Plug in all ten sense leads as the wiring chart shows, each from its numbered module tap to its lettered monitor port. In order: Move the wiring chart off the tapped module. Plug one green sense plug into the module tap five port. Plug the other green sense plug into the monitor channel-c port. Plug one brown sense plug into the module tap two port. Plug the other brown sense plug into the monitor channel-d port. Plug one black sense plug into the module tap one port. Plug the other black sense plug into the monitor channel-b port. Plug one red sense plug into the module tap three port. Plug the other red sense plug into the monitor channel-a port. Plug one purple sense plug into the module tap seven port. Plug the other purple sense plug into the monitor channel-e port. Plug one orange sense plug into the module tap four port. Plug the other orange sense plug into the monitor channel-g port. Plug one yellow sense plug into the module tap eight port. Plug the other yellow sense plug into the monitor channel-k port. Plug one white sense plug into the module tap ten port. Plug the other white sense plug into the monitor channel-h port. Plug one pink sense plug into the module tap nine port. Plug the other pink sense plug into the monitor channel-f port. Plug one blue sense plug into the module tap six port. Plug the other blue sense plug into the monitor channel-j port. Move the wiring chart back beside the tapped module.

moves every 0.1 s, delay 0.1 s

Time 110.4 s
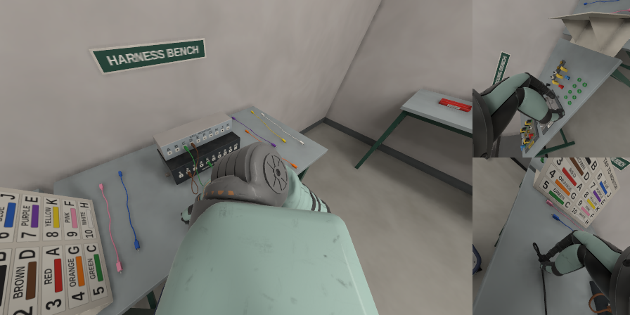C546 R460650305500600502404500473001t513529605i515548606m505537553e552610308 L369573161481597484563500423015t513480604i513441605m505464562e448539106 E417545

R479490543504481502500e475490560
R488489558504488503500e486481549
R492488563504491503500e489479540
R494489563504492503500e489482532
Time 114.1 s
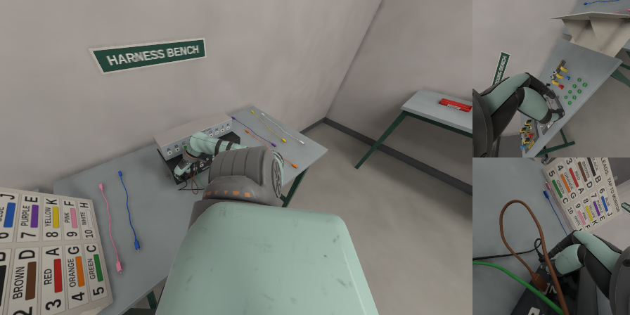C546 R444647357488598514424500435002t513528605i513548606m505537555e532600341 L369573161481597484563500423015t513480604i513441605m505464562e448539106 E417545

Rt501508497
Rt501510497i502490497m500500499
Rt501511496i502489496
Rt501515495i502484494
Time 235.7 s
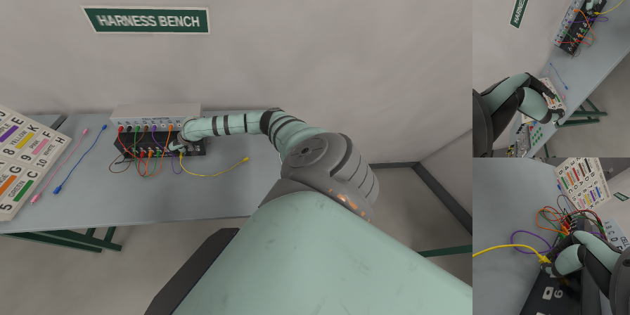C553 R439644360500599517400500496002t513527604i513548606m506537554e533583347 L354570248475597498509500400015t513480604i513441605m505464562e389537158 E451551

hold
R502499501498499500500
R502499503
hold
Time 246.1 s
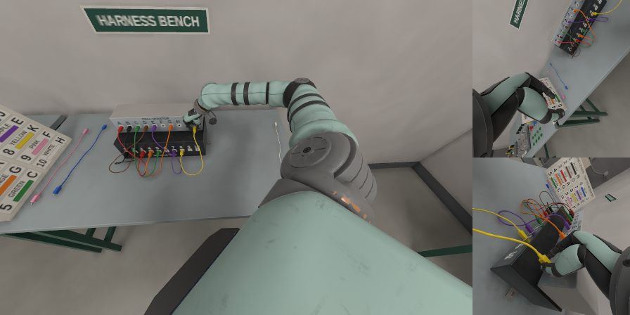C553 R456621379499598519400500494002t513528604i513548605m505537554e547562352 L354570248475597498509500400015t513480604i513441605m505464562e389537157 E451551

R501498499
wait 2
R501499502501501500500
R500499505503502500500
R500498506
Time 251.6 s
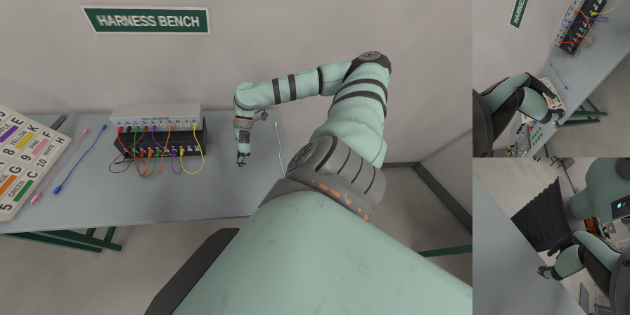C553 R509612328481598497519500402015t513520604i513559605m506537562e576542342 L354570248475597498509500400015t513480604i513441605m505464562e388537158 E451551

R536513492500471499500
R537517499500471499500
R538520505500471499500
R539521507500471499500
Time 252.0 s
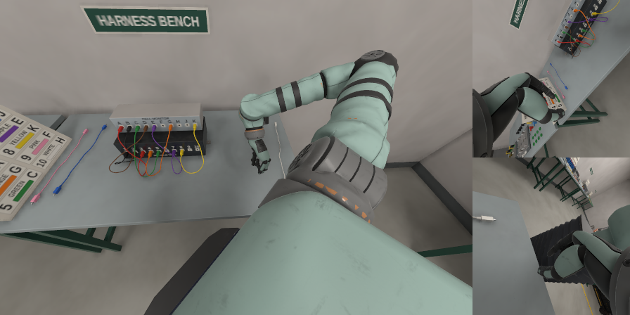C553 R525620328485598489559500419015t513520604i513559605m506537562e578542340 L354570248475597498509500400015t513480604i513441605m505464562e388537158 E451551

R539521507500471499500
R539521507501471499500
R539521507501471499500
R538521507501471499500
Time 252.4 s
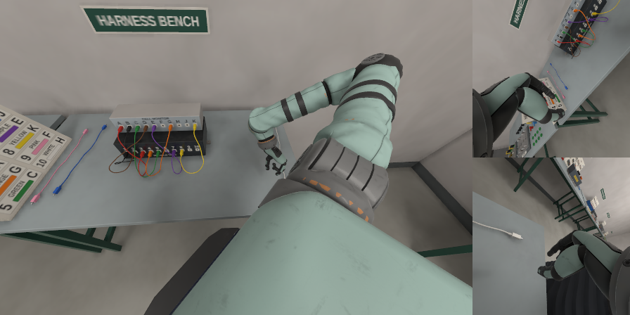C553 R542630331491598484588500452015t513520604i513559605m506537562e580542339 L354570248475597498509500400015t513480604i513441605m505464562e388537158 E451551

R538521507501471499500
R537522507502472499500
R533522506502475500500
R521522503501485500500
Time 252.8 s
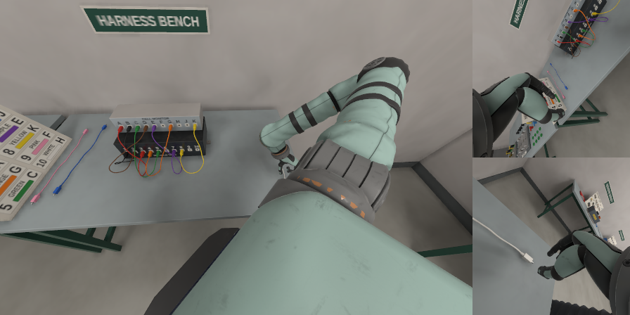C553 R558640334498598483600500492015t513520604i513559605m506537562e583543337 L354570248475597498509500400015t513480604i513441605m505464562e388537158 E451551

R509521501501494499500
R503513500
R501505499
hold
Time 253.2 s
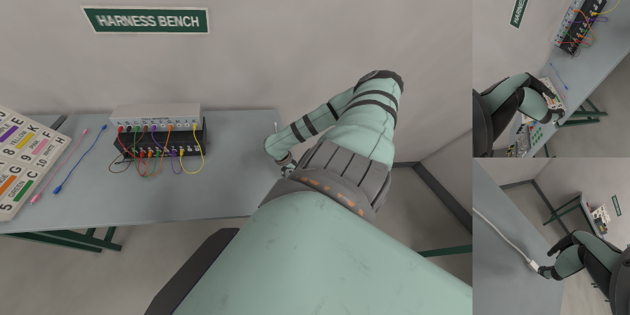C553 R560647335500599483600500497015t513520604i513559605m506537562e584549336 L354570249475597498509500400015t513480604i513441605m505464562e388537158 E451551

R501499499
hold
hold
R499509499e498509502 Le500500500
R497519500
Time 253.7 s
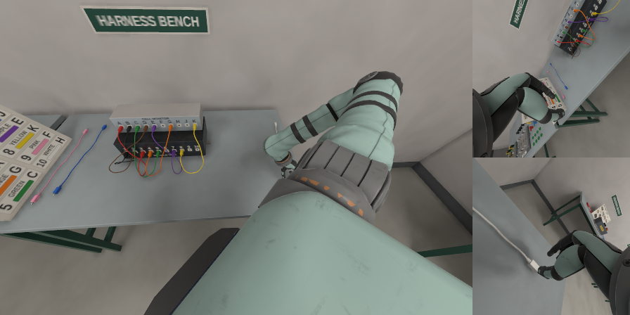C553 R559650335500599483600500497015t513520604i513559605m506537562e584551337 L354570249475597498509500400015t513480604i513441605m505464562e388537158 E451551

R498518500500501500500
R500513499
R500506499
R500502499
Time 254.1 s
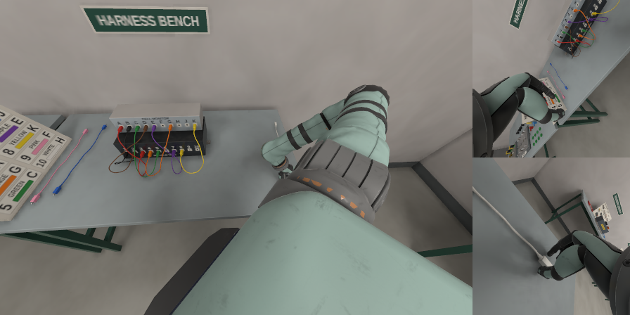C553 R559655335500599483600499496015t513520604i513559605m506537562e583558336 L354570248475597498509500400015t513480604i513441605m505464562e388537158 E451551

hold
hold
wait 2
Rt500505500i500495500
hold
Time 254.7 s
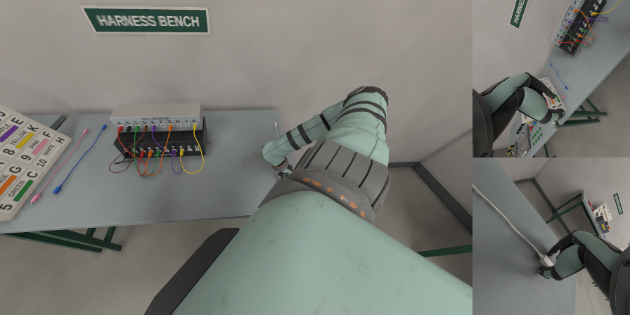C553 R559655335500599483600500496015t513520605i513559605m506537562e583558337 L354570249475597498509500400015t513480604i513441605m505464562e388537158 E451551

Ri500494500
Rt500504500i501494500
Rt500504500i501494500
Rt500504500i501493500
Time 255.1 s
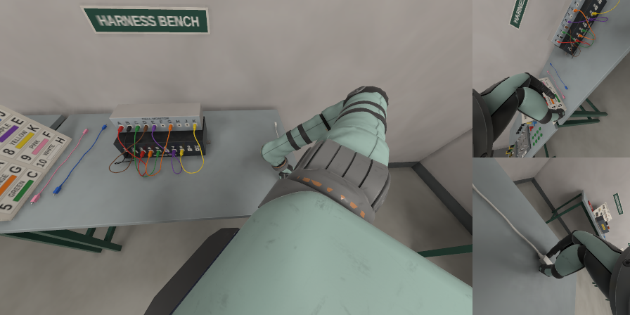C553 R559655335500599483600499496007t513525605i513554606m506537562e583558337 L354570249475597498509500400015t513480604i513441605m505464562e388537158 E451551

Rt500504500i501493499
Rt500504500i501492499
R500500500500500501500t499501500i500496499
Rt500505499i501493498
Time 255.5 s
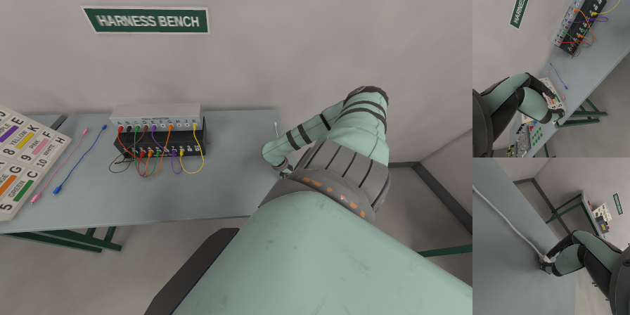C553 R559655335500599483600500496002t513528605i513550606m506537562e583558337 L354570249475597498509500400015t513480604i513441605m505464562e388537158 E451551

Rt501508497i502489496m500500497
Rt501509497
Rt501510497i502489497
Ri501490497m500500497
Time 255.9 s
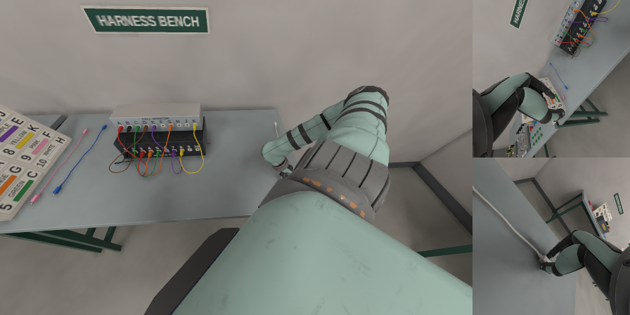C553 R559655335500599483600500496001t513528605i514548606m506537559e583558337 L354570249475597498509500400015t513480604i513441605m505464562e388537158 E451551

Rt501509497
Rm500500497
hold
hold
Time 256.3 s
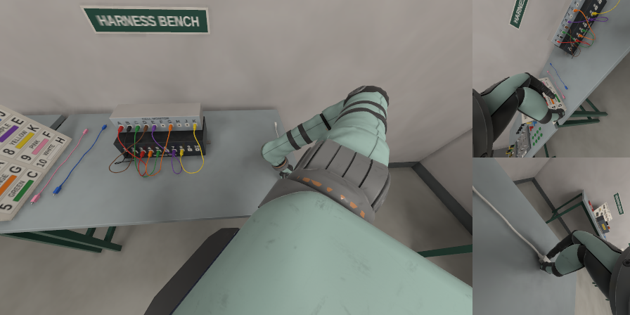C553 R559655335500599483600500496001t513528604i513548606m506537556e583558337 L354570249475597498509500400015t513480604i513441605m505464562e388537158 E451551

R500495499m500500498
R500486499
R501480499t501508498i501492497m500500498
R501479499t501505499i501494498m500501499
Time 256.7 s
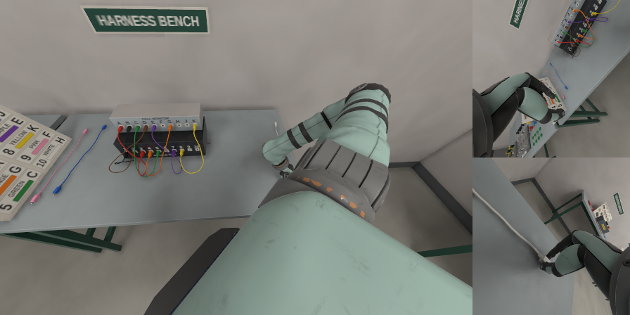C553 R559651335499599483600500496001t513528604i513548606m506537555e583553337 L354570249475597498509500400015t513480604i513441605m505464562e388537158 E451551

R501484499m500500501
Rt501506499i501495499m500500502
hold
hold
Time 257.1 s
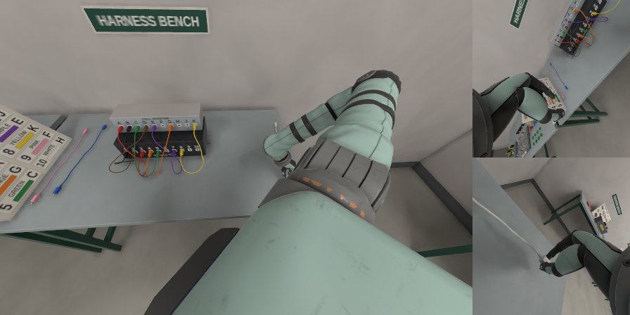C553 R559647335499599483600500496002t513528605i513548606m506537555e583549337 L354570249475597498509500400015t513480604i513441605m505464562e388537158 E451551

hold
hold
R487491494499505500500
R472484489497512500500t501507498i501492497m500500501
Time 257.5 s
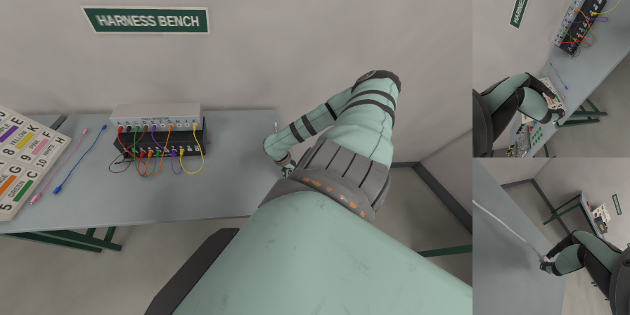C553 R555644333498598482600500490002t513528605i513549606m506537556e582549337 L354570249475597498509500400015t513480604i513441605m505464562e388537158 E451551

R460479485496517501500t501508498i501491497m499500500
R451475483495521501500t501510497i502490497m500500499
R447475484496525501500t501511496i502489496m500500498
R446478488497528502500t501513495i502487495m500500498
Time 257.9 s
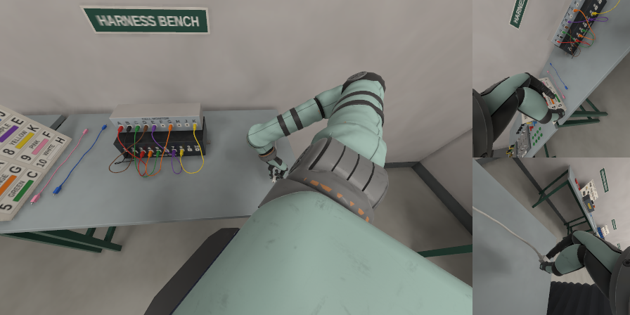C553 R536636327492597479593500462001t513529605i514548606m505537555e577553342 L354570249475597498509500400015t513480604i513441605m505464562e388537158 E451551

R448485494498529501500t501514495i502486494m500500498
R452491500500530500500t501515495i502485494m500501498
R455495505501530499500
R457498508502530498500
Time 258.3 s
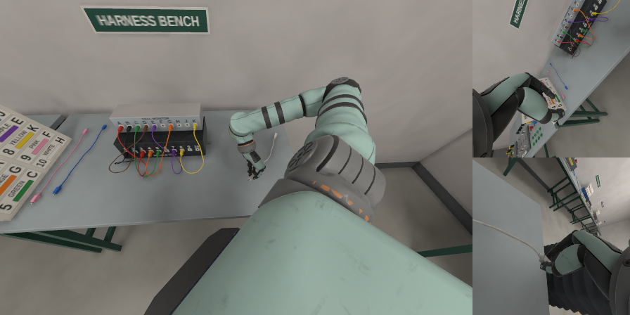C553 R512631328484598486563499422001t513529604i513548606m505538553e569560346 L354570248475597498509500400015t513480604i513441605m505464562e388537158 E451551

R458499509502530498500
R458499509502530498500
R458499509502530498500
R458499509501530498500
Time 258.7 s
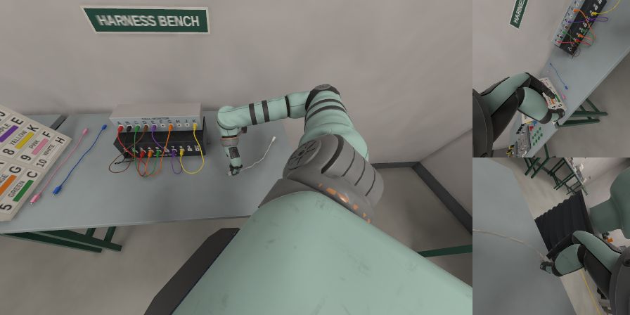C553 R495631331484599495528499404001t513529604i513548606m505538553e560566348 L354570248475597498509500400015t513480604i513441605m505464562e388537158 E451551

R459500510501530498500
R459500511501531498500
R461500512500531499500
R463501514500530500500
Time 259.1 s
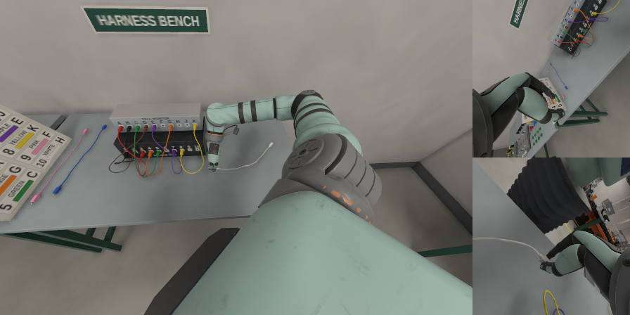C553 R477632337488599502482499402001t513529604i513548606m505538553e553570349 L354570248475597498509500400015t513480604i513441605m505464562e389537158 E451551

R465502516501530501500
R466502517502530502500
R467503518502530503500
R468503518502530503500
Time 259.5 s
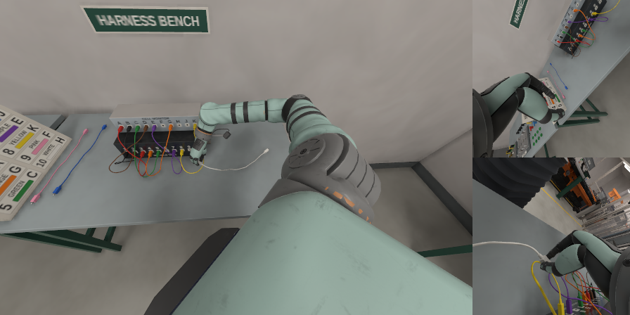C553 R459634345489599509436500423001t513529604i513548606m505538553e547574349 L354570248475597498509500400015t513480604i513441605m505464562e389537158 E451551

R474503517502530503500
R482504516503531502500
R493505515502531501500
R503505513501530501500
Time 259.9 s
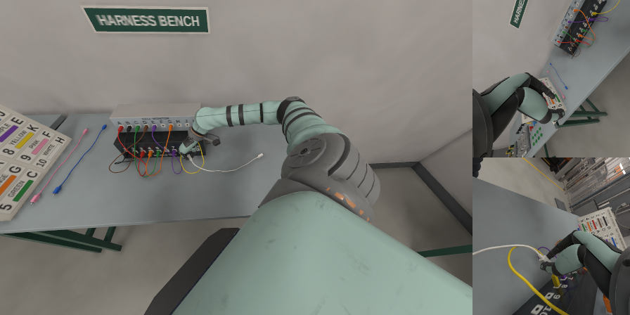C553 R453636352493599515411501454001t513529604i513548606m505538553e546574349 L354570248475597498509500400015t513480604i513441605m505464562e389537157 E451551

R510506511501527501500
R512506510501524501500
R510508510501518501500t502513496i502488496
R506509511500510501500t502511496i502489496
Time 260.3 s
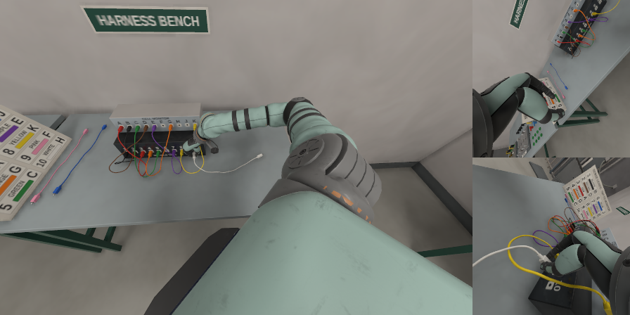C553 R457639357498599517401500488001t513529604i513548606m505538553e550575348 L354570248475597498509500400015t513480604i513441605m505464562e388537158 E451551

R503510511500505500500t502510497i502490497
R501510509t500506498i501491497
R500506505i501491497m500499501
R500502502
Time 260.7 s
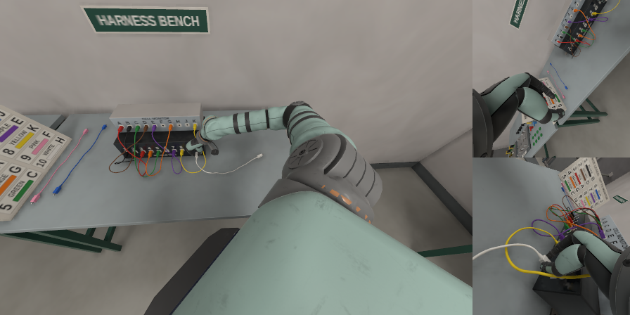C553 R457644361499599516400500493002t513528604i513548606m505538553e550578347 L354570248475597498509500400015t513480604i513441605m505464562e389537157 E451551

hold
hold
R502499503500501500500
R502500506500503499500
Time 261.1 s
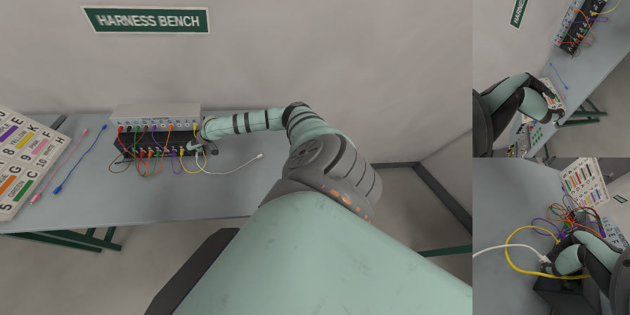C553 R457644362499599517400500493002t512528604i513548606m506537554e549578348 L354570248475597498509500400015t513480604i513441605m505464562e389537158 E451551

R501500505
R500499503500501500500
R500499504
R501499505
